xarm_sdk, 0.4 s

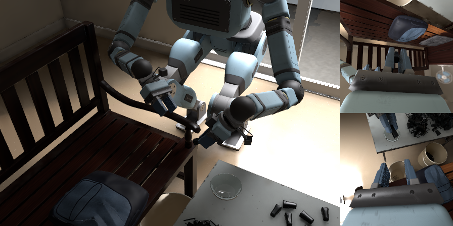R 677 168 367, 31 80 -52, 95 -21 25, 38. L 716 335 326, 28 -56 -78, 95 29 13, 14. Camera 1482 714 1131, -65 -43 -63, -53 85 -4
right.set_servo_cartesian([677.3, 168.0, 366.5, 154.4, -54.9, 98.9])
right.set_gripper_position(344)
left.set_servo_cartesian([715.7, 334.5, 325.9, 170.2, 37.9, 101.2])
left.set_gripper_position(123)

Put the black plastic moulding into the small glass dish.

right.set_servo_cartesian([677.5, 168.0, 366.3, 154.6, -55.0, 98.9])
left.set_servo_cartesian([735.1, 404.4, 279.4, 176.9, 38.2, 129.7])
left.set_gripper_position(62)
